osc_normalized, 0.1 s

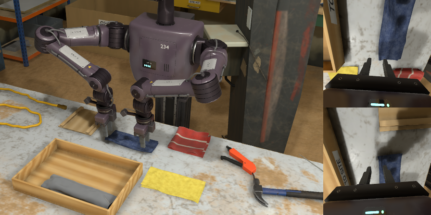R 281 -169 76, -12 1 -99, -99 -1 12, 34. L 282 12 74, -12 0 -99, -99 0 12, 34. Base. Camera 1565 563 1114, -80 -30 -53, -37 93 3

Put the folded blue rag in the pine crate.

[-0.011, 0.003, -0.004, 0.000, 0.000, 0.000, 0.39, -0.009, 0.003, -0.006, 0.000, 0.000, 0.000, 0.39, 0.000, 0.000, 0.000]
